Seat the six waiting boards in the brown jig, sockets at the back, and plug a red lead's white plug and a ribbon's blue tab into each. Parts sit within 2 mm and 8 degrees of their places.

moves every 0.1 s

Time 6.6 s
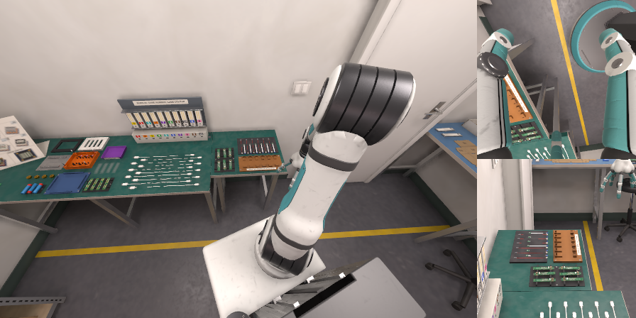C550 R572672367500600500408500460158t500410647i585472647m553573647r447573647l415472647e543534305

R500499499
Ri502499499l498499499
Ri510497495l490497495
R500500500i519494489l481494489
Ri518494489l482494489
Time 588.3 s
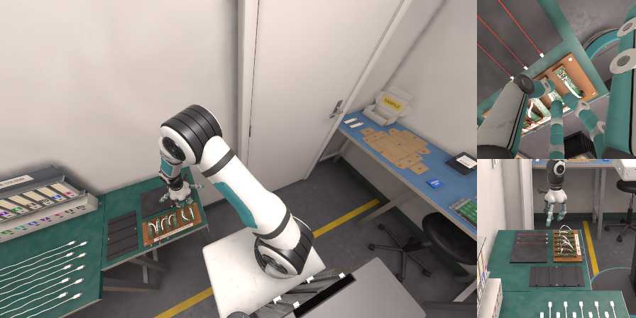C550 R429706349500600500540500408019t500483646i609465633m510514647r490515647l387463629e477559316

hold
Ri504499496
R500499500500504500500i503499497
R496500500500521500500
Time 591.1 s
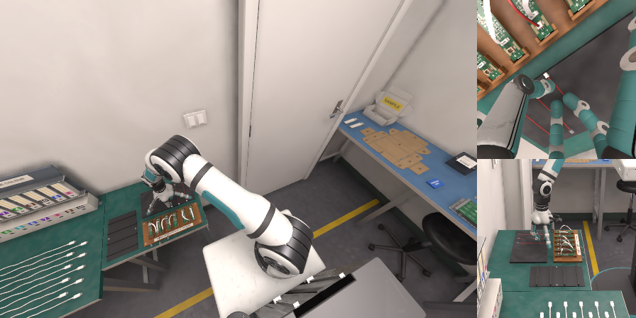C550 R402723356499600502459497591019t500483646i613464629m510514647r490515647l387463629e461584320

R501506500
R501503500
R502502500
R502502499
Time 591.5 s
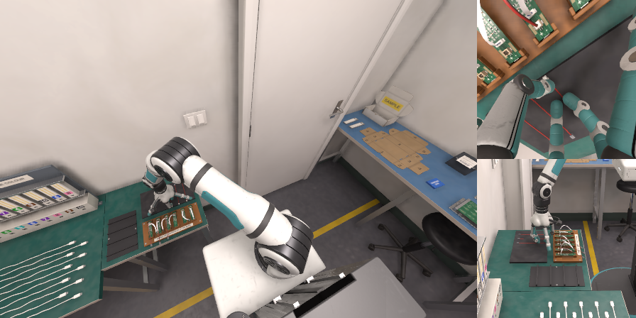C550 R402725356499600502459497591019t500483646i613464629m510514647r490515647l387463629e461586320

R502501498
R502499496
R503499495
R503499495
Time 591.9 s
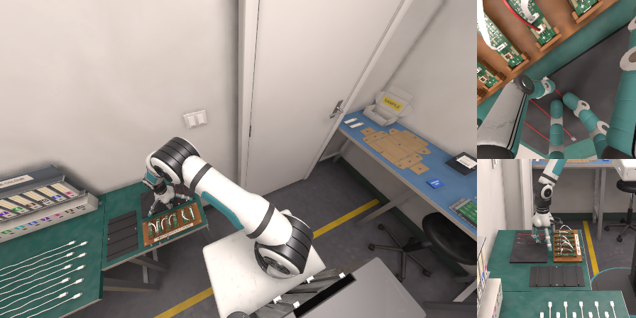C550 R403726355499600502459497591019t500483646i613464629m510514647r490515647l387463629e461585320

R503497497
R502496498
R502497498
R502498497
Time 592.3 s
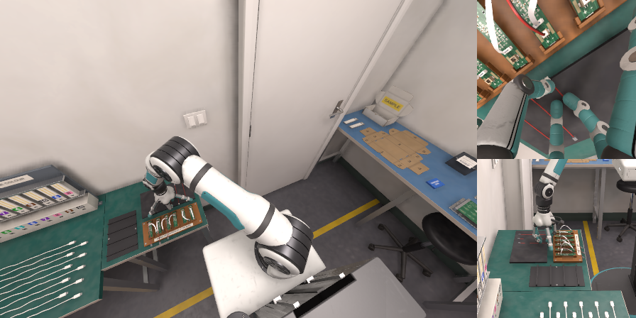C550 R403725354499600502459497591019t500483646i613464629m510514647r490515647l387463629e461584319

R502499496
R503499496
R503500497
R502501499
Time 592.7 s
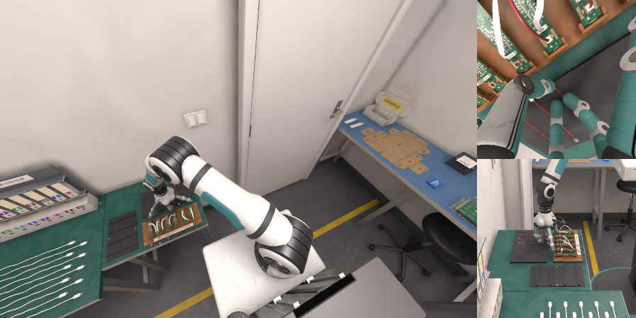C550 R404725352499600503459497591019t500483646i613464629m510514647r490515647l387463629e461584319

R501502499
R501502499t500501500m499499500r501498500
Rm500499500r501499500
R502499499t500504498i497501503m498497498r502496498l503501503
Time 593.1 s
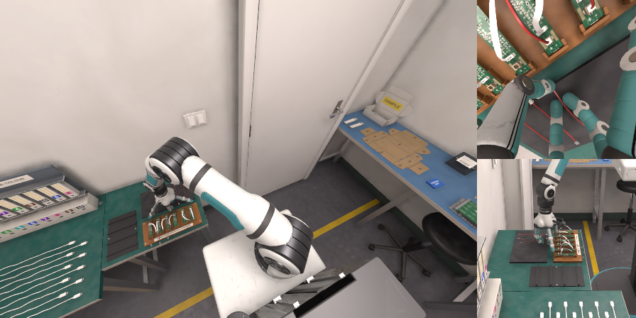C550 R404726352499600502459497591018t500483647i613464629m510514647r490514647l387463629e461584319

R502499498t500505498i494502505m498496498r502496498l506502505
R502499497i494502505r502497498l506502505
Rt500502499i494502505l506502505
Ri494502505m499499500l506502505
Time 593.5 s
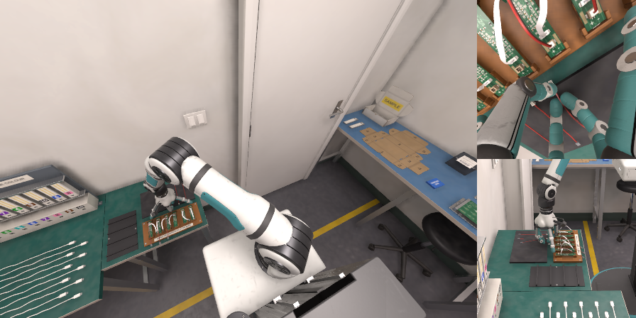C550 R404727351499600502459497591010t500488645i606466634m508510645r492510645l393465634e461584318

R501497500i494502505l506502505
R501495501l506502504
R501495501
R501495501i499500500
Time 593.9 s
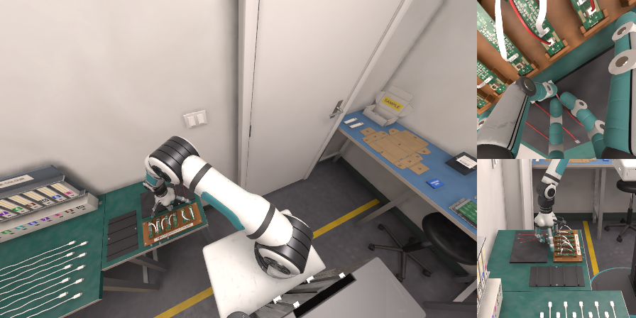C550 R404725352499600502459497591009t500488644i601467639m508510645r492510645l400468639e461583318

R501494500i501500499l502501501
R501494500i500500499
R500494500i498501501
R500494501i497501502
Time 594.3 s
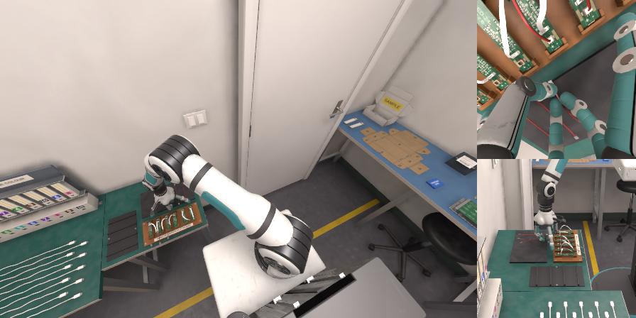C550 R404723352499600502459497591009t500488644i600468639m508510645r492510645l402469640e461582318

hold
hold
hold
R501497499t500501500m498499499r502499500
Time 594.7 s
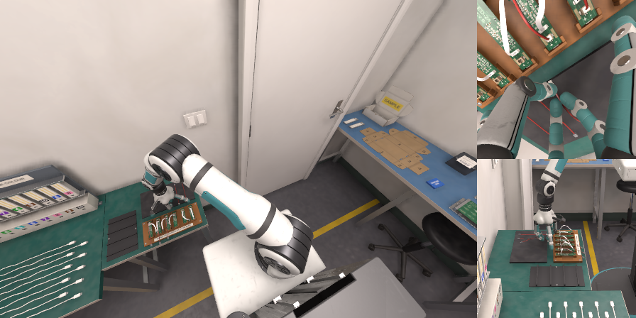C550 R404723352499600502459497591009t500488644i598468641m508510645r492510645l402469640e462582318

R501496499t500503498i496501502m497497498r503497498l503501502
R501496500t500504498i495501503l505501503
R502497500i495502503l506502503
R502497500i495502502l505502503
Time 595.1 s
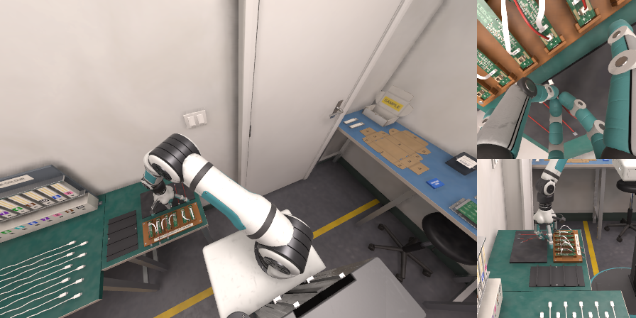C550 R404722352499600502459497591004t500491643i594469643m507508644r493508644l407470643e462581318

R501497499l504501502
Ri497501501
hold
hold
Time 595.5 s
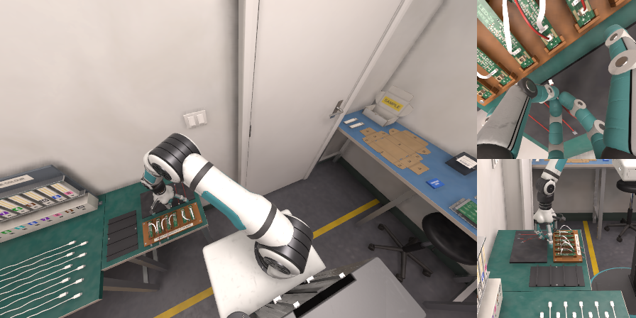C550 R404721352499600502459497591004t500492642i590471645m507508644r493508644l410471645e462580318

hold
hold
Rt500501500m498498499r502498499
hold
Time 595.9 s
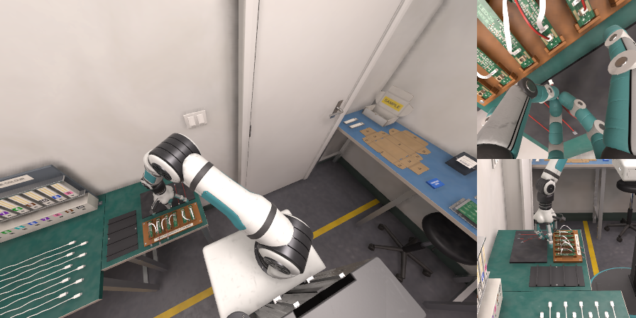C550 R404721352499600502459497591003t500492642i589471645m507508644r493508644l410471645e462580318

Rr503498499
Rt500501500m497498499
hold
Rt500502500
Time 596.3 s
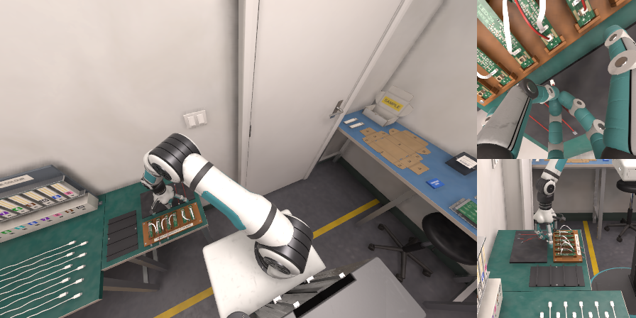C550 R404721352499600502459497591001t500492643i589471645m507506644r493506644l410471645e462580318

Rt500502499r503498499
Rm497498498
Rt500502499
hold
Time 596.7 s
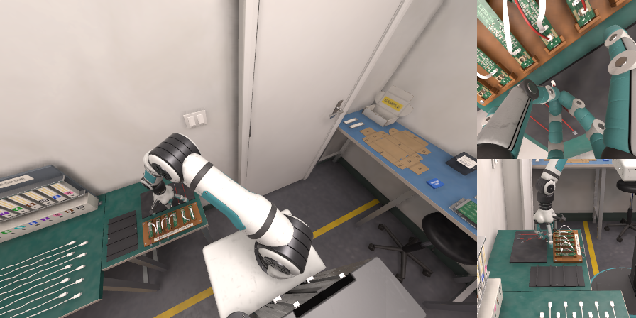C550 R404721352499600502459497591000t500493643i589471645m507506644r494506644l410471645e462580318

hold
hold
Rr503498498
R502495500
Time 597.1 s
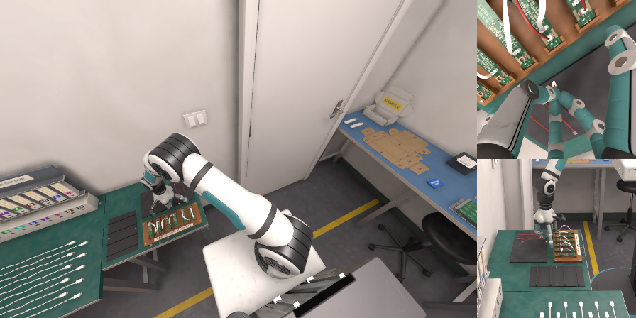C550 R404721352499600502459497591000t500494643i589471645m507506644r494506644l410471645e462580318

R502489500
R501481500
R501470499500499500500
R502466498500491500500
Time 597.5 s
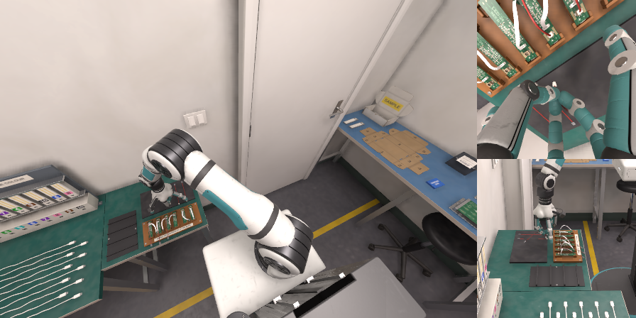C550 R404713352499600502459497591000t500494643i589471645m507506644r494505644l410471645e465575316

R503470497500476500500
R503478496499462500500
R504486495499454499500
R505492495500451499500
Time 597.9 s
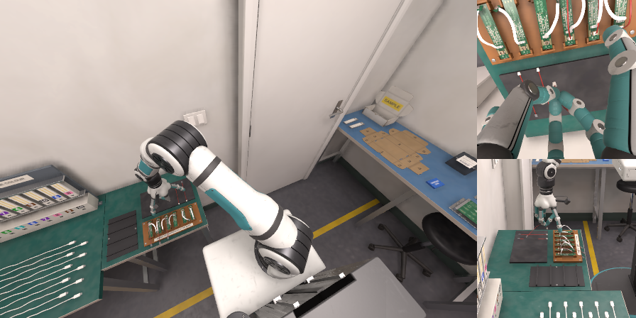C550 R405703351498600501419498558000t500494643i589471645m507506644r494505644l410471645e468568314

R504495494500451500500
R504496494500451500500
R504497495500452501500
R503498495499453501500
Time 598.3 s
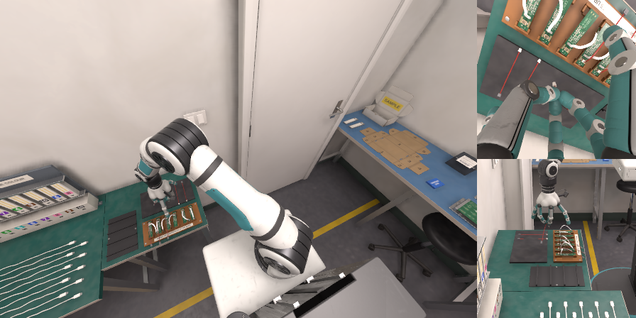C550 R406702349498600499401498487000t500494643i589471645m507506644r494505644l410471645e469566313

R503499494498455502500
R502499494496457502500
R502499495495457502500
R501499495495457502500
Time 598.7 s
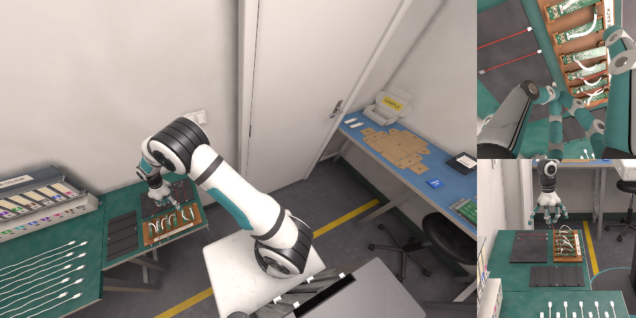C550 R406702346497600493425494434000t500494643i589471645m507506644r494505644l410471645e470566315

R500499494493456502500
R499500493491453500500
R498501493491452498500
R498502493491452497500
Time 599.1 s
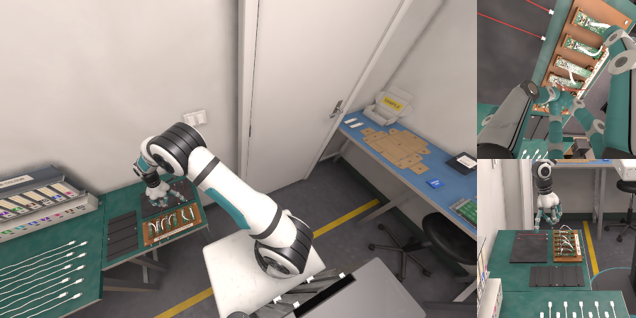C550 R406702343507598481494481402000t500494643i589471645m507506644r494505644l410471645e466572316

R499503493492457496500
R499504493494463495500
R500505494496471496500
R500506496497479497500
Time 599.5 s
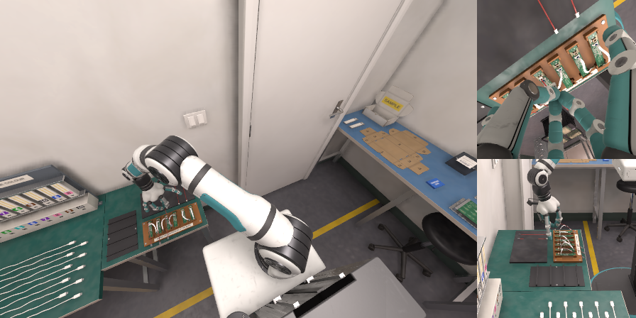C550 R406704340526595481546470416000t500494643i589471645m507506644r494505644l410471645e460581315

R502511497498488498500
R503518497500495499500
R503522497500498500500
R502522497
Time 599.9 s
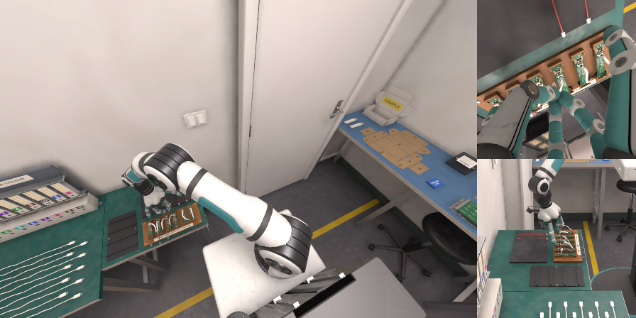C550 R406712339530594482555468423000t500494643i589471645m507506644r494505644l410471645e457587315

R502515498
hold
hold
hold
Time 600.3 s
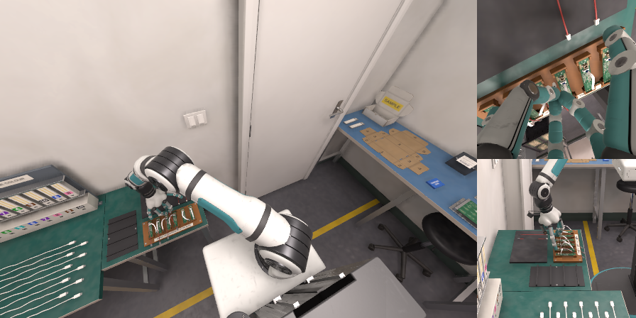C550 R406716339530594482555468423000t500494643i589471645m507506644r494505644l410471645e457590315

hold
hold
hold
hold
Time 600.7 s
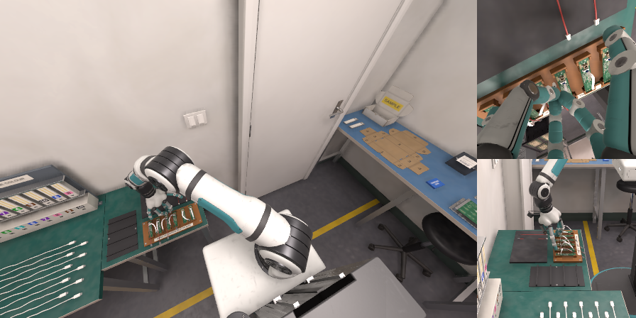C550 R406716339530594482555468423000t500494643i589471645m507506644r494505644l410471645e457590315

R504500499504499501500
R506500497507498501500
R507499496508497501500
R507500497508497501500
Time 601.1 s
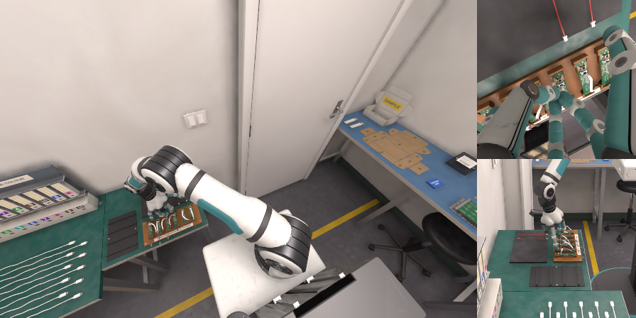C550 R408716338529595489557474422000t500494643i589471645m507506644r494505644l410471645e457586313

R506500498508497502500
R506500497508497502500
R506500497507497501500
R506500497507496501500
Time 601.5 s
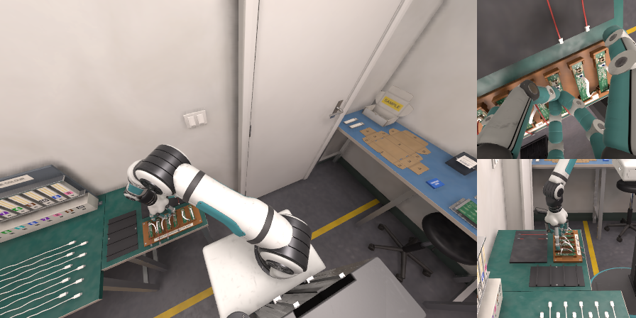C550 R410717338527596503562485423000t500494643i589471645m507506644r494505644l410471645e457581309

R505501498
R503501498t500501500m497499499r502500499
R502501498t500498502i501500500m499501501r501502501
R502500497t500497502i504498498m499502501l497500499
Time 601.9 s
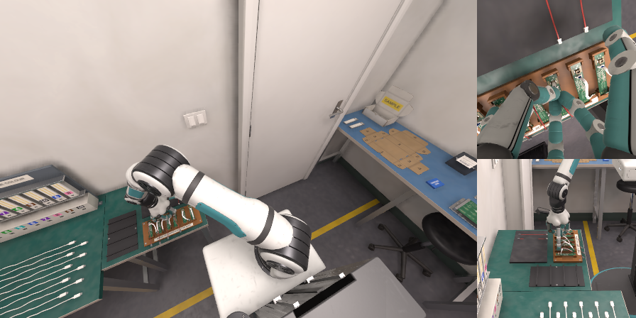C550 R411718337526596508564489424000t500494643i589471645m507506644r494506644l409470644e457580308

R502500497i506498497l495499498
R501500498500500501500t500499500i506498497m498500500r502500500l495499497
R500499499t500502499i503499498m497498499r502499499l498499499
R500499499500500501500t500499502i518494487m499501501r500501501l482494487
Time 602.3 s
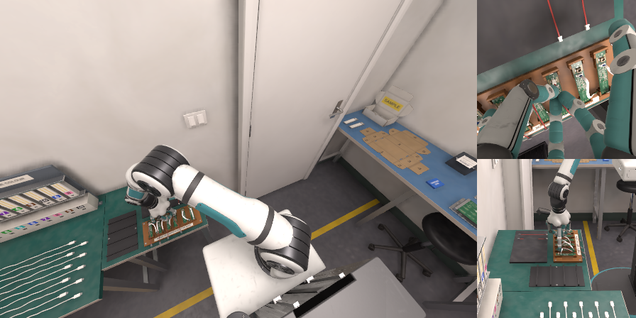C550 R411718337526596507564489424003t500492644i596469642m507507646r493507645l404469642e457580307

Rt500498501m499501500
Rt500497502m500502501r500503501
Rt500499500m499500500r501501500
Rt500503498i499500500m497497498r503498498l501500500
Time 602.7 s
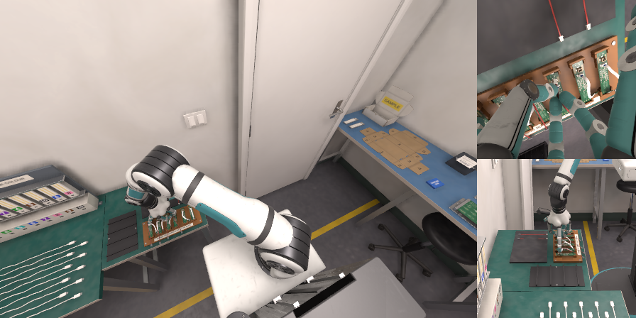C550 R411718336525597507564489424007t500489646i612464630m507509647r492509646l388464630e457580307

Rt500507496i495502504m495495496r505495496l504501504
Rt500508496i494502505m495494495r505495496l506502505
Ri494502505m496495497l506502505
R501498499i494502505l506502505
